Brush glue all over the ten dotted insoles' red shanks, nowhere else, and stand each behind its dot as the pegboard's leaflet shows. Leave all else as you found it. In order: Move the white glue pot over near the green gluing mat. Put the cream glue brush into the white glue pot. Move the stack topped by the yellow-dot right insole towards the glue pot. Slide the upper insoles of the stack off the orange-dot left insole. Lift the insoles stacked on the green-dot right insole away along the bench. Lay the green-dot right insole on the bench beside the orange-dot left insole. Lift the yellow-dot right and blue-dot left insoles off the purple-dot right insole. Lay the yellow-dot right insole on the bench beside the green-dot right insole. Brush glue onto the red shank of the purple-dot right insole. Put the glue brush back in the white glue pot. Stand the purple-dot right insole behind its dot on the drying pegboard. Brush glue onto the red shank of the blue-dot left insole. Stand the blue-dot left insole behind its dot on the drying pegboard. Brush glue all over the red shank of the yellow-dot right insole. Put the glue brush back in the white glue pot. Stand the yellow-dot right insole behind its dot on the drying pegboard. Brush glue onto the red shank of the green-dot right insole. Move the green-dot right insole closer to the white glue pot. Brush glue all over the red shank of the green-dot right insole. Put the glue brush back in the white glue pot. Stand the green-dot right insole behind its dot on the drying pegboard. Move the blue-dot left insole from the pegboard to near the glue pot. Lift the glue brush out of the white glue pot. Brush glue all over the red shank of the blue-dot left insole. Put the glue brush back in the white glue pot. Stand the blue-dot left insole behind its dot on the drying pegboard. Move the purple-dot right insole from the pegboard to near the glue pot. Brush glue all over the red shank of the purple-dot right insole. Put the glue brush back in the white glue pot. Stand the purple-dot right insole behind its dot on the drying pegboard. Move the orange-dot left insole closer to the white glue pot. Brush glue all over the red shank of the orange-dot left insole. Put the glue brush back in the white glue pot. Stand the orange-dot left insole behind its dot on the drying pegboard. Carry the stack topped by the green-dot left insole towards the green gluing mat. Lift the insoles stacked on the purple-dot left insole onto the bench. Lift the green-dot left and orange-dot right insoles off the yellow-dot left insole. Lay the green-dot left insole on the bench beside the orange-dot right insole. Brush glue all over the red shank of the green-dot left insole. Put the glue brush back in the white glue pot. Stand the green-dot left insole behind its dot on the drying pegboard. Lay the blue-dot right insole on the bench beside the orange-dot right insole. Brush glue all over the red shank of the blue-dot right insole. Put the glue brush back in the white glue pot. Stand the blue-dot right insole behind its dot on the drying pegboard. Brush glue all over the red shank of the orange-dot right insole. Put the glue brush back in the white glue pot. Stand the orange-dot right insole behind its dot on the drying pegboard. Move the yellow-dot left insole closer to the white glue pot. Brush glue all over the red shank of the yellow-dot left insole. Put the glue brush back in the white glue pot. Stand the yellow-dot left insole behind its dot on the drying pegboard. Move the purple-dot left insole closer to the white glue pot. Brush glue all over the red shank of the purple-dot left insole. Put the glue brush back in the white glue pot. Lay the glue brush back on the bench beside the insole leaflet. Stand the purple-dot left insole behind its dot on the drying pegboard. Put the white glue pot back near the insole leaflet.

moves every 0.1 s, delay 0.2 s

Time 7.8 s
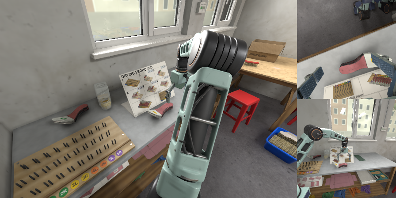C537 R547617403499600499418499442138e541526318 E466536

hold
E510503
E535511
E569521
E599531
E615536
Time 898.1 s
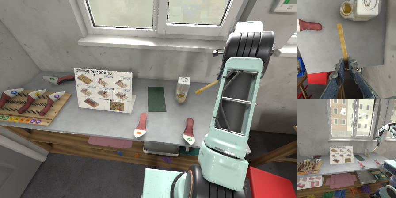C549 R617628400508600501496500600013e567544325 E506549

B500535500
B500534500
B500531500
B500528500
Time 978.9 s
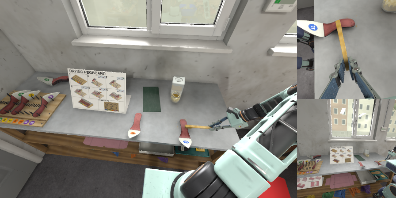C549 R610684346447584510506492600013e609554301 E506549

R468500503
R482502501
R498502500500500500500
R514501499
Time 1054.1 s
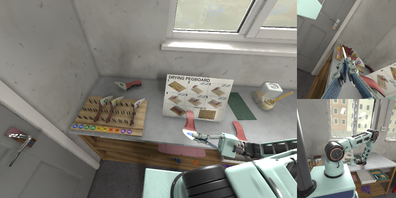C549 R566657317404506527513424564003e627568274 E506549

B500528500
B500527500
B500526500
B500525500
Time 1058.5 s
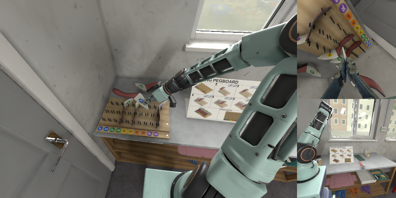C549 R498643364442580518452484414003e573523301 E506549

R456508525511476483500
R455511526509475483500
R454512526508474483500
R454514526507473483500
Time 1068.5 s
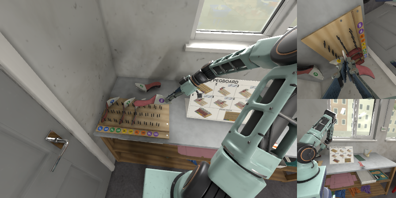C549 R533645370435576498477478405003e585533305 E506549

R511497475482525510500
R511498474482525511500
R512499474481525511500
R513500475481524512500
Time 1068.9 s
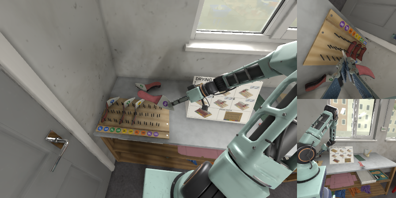C549 R538643360427568509446451432003e588528295 E506549

R513501475481523513500
R514501474480522514500
R514502474479521515500
R515503475480520516500
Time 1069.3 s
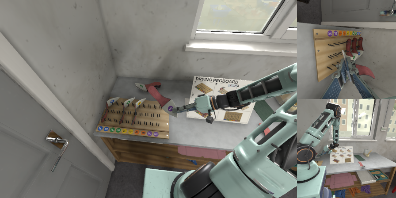C549 R544643347421558521438424478003e592526288 E506549

R516504475480520517500
R517505474479519517500
R517506474479518517500
R517507475480516518500
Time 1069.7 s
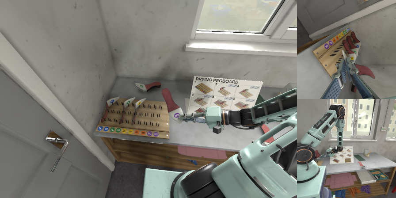C549 R551644336417547531459412523003e599529283 E506549

R518508475481515518500
R516508481485511514500
R510506488490507509500
R505503495495503504500
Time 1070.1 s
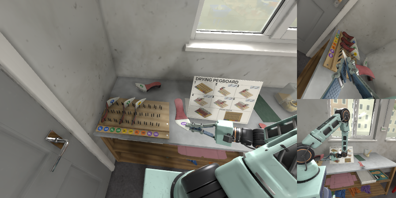C549 R559647325416536540492418557003e608536279 E506549

R502501498498501501500
R500500500
hold
hold
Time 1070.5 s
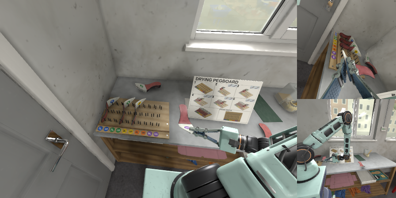C549 R562648322416532543503424565003e611539278 E506549

B500499500
B500498500
B500496500
B500494500
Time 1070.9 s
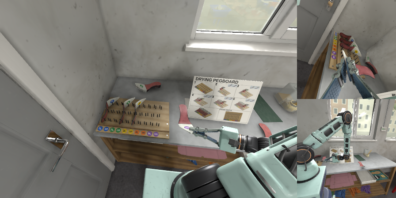C549 R562648322416533542503424565003e611539278 E506549

B500493500
B500491500
B500489500
B500488500
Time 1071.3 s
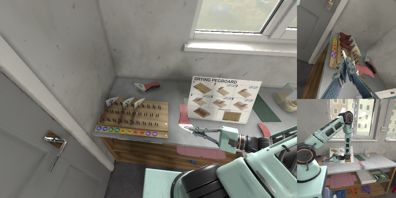C549 R562648322416533542503424565003e610539278 E506549

B500486500
B500485500
B500484500
B500482500
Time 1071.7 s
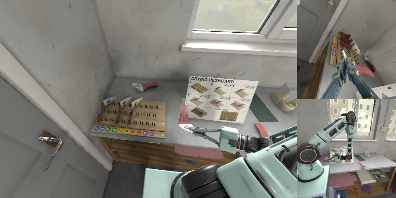C549 R562648322416533542503424565003e611539278 E506549

B500480500
B501478500
B501477500
B500476500
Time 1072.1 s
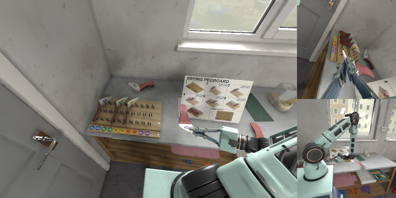C549 R562648322416533542503424565003e610539278 E506549

B500475500
B500474500
B500473500
B500471500
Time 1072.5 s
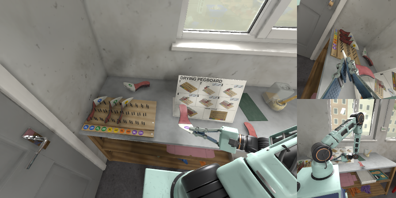C549 R562648322416533542503424565003e610539278 E506549

B500470500
B500469500
B500468500
B501467500
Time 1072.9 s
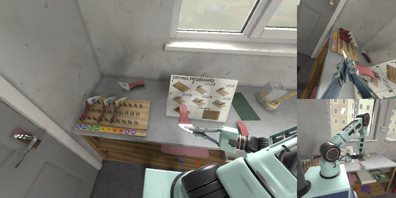C549 R562648322416533542503424565003e610539278 E506549

B501466500
B500465500
B500464500
B500463500
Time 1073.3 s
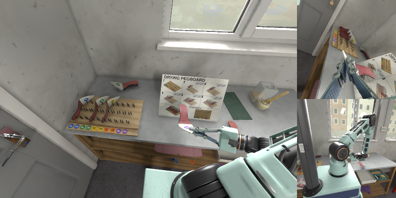C549 R562648322416533542503424565003e611539278 E506549

B500463500
B500463500
B500462500
B501461500
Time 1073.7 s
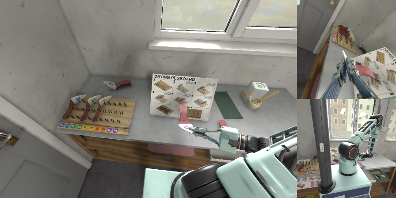C549 R562648322416533542503424565003e610539278 E506549

B501460500
B500460500
B500460500
B500460500
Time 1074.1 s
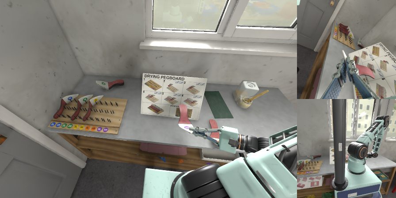C549 R562648322416533542503424565003e610539278 E506549

B500460500
B500459500
B501459500
B501460500
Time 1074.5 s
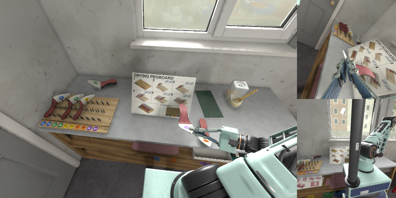C549 R562648322416533542503424565003e611539278 E506549

B500460500
B500460500
B500460500
B500460500
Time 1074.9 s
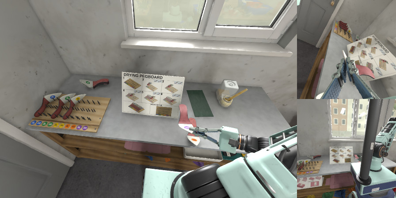C549 R562648322416533542503424565003e610539278 E506549

B500460500
B501462500
B501462500
B500463500
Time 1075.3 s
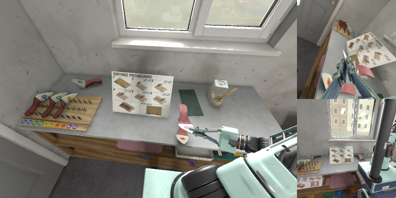C549 R562648322416533542503424565003e610539278 E506549

B500463500
B500463500
B500464500
B500465500
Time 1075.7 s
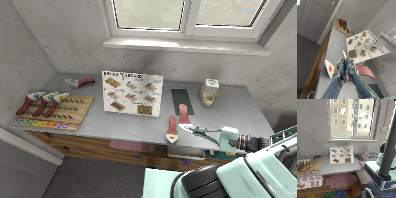C549 R562648322416533542503424565003e612539278 E506549

B500466500
B501467500
B501468500
B500469500
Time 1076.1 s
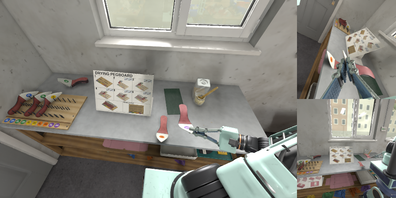C549 R562648322416533542503424565003e611539278 E506549

B500470500
B500471500
B500472500
B500473500
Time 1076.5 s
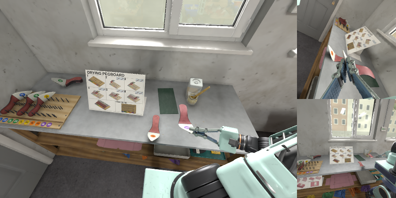C549 R562648322416533542503424565003e610539278 E506549

B500475500
B500476500
B500478500
B500479500
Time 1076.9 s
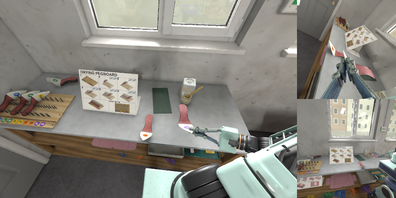C549 R562648322416533542503424565003e610539278 E506549

B500480500
B501482500
B501483500
B500485500
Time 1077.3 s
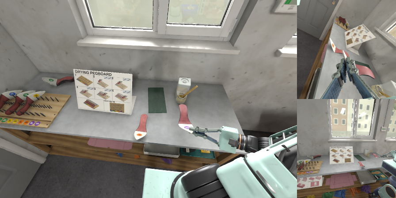C549 R562648322416533542503424565003e610539278 E506549

B500486500
B500488500
B500490500
B500491500
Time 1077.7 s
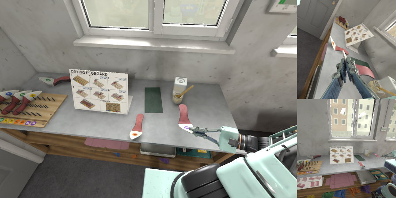C549 R562648322416533542503424565003e610539278 E506549

B500493500
B500495500
B500496500
hold
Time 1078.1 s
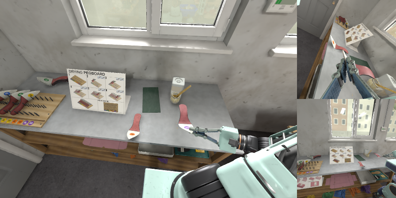C549 R562648322416533542503424565003e610539278 E506549

hold
hold
hold
hold
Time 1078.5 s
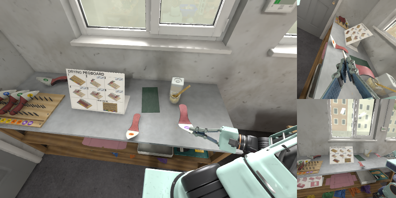C549 R562648322416533542503424565003e610539278 E506549

R500507500
R500517500
R500532500
R499544501
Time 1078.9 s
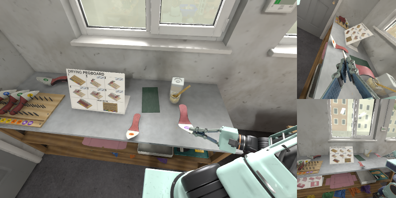C549 R562649322416533542503424565003e611540278 E506549

R499549501
R499549500500500499500
R499538499
R500525500
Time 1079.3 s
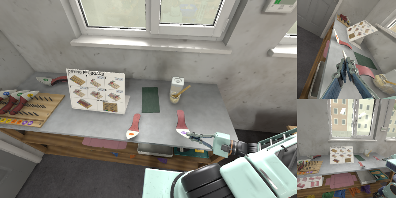C549 R562667322415531542504424564003e621557282 E506549

R500518500
R500515500
R500512500
R501510500
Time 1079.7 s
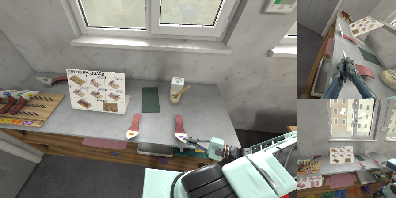C549 R561680322415532542503424565003e625570284 E506549

hold
hold
R500500500
hold
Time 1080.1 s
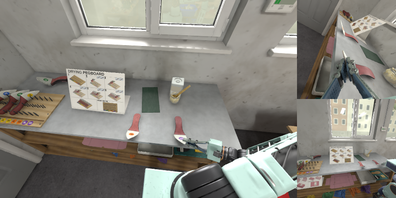C549 R561684322415532542503424565003e626574284 E506549

hold
hold
R500500500500500500518
hold
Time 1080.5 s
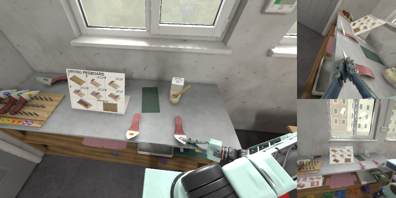C549 R561684322415532542503424565003e626574284 E506549

hold
hold
hold
hold
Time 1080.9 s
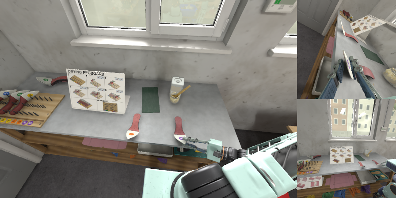C549 R561684322415532542503424565024e626574284 E506549

R503499498
R510496495
R518489494499500499500
R525481497498500498500
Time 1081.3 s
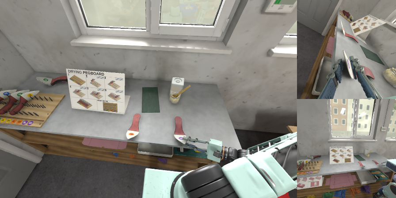C549 R562684322415532542503424565024e626574284 E506549

R526472509495500496522
R522464525492500494500
R517460537489501492500
R515461543488502490500
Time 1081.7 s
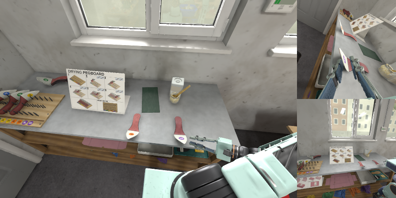C549 R572676322417537541500426568025e622563284 E506549

R513463545488502489500
R512466546488503489500
R511468549488504489500
R510470551488504488500
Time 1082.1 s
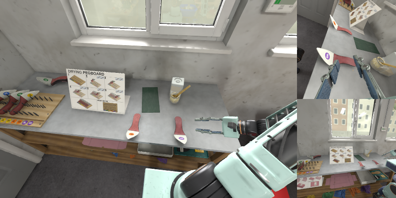C549 R579659340425556534491440580046e604539292 E506549

R508474552487505488500
R505478554487505487500
R502483556487505485500
R500488558487506485500
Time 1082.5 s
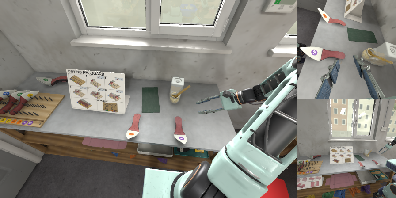C549 R583646362439575525487459590046e586529299 E506549

R498493559488507485500
R495499559488507484500
R492505556489507484500
R490511553491507485500
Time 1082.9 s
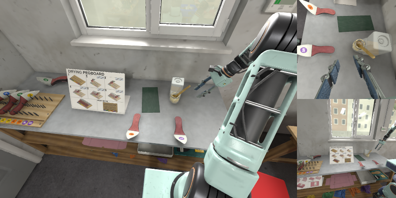C549 R583640387459590512487481597046e572532313 E506549

R490513543493505488500
R492512526495503492500
R496509513498502495500
R499505505
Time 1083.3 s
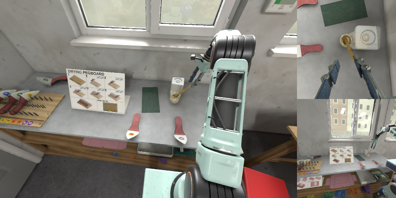C549 R578643409480598501493498600046e561549330 E506549

hold
hold
hold
hold
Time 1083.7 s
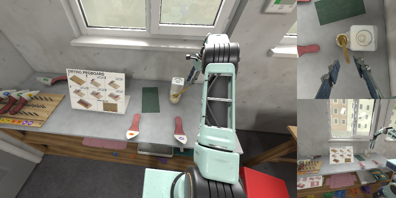C549 R577645413485599499495500600046e559554333 E506549

hold
R501501499
hold
hold
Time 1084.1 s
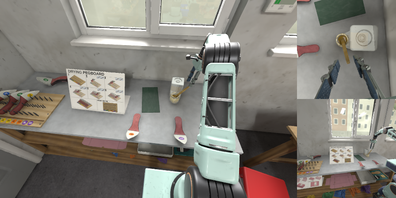C549 R577645413484599499495500600046e559554333 E506549

hold
R502504503497498500490
R503509504495497500500
R502516503496497500500
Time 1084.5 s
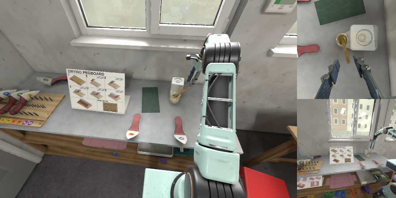C549 R577646413484599499495500600046e559554333 E506549

R499517501
R498517500
R498517500
R498516499
